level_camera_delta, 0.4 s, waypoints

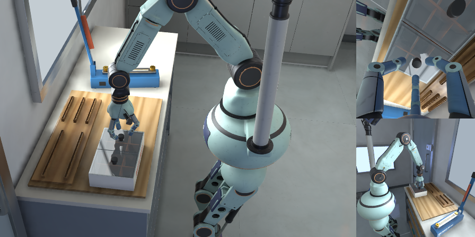R -142 1062 1195, 2 100 -1, -100 2 6, 47, tips 0 -32 147, 27 16 146, -27 15 147. Base. Camera 1184, 4 64 77, 100 -7 0

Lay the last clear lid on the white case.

R530429497500500500531t500485500i513508500m486508500 B500500500
